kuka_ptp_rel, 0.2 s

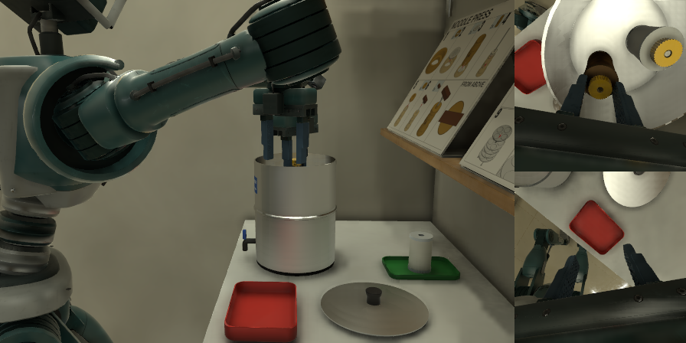R joints 121 56 -102 118 -68 94 -140, 377 -222 315, 0 0 -100, 35 -94 -1, 63. L joints 101 -4 -96 57 103 -91 -19, 518 -62 256, 0 1 -100, 98 18 0, 37. Torso joints 384. Base. Camera -77 -875 448, 51 84 -20, 85 -52 -2

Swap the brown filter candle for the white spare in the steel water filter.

R: PTP_REL {A1 -0.05, A2 0.06, A3 -0.04, A4 0.08, A5 -0.07, A6 -0.07, A7 0.01}
L: PTP_REL {A1 -0.29, A2 0.15, A3 0.55, A4 0.27, A5 -0.61, A6 -0.14, A7 -25.17}
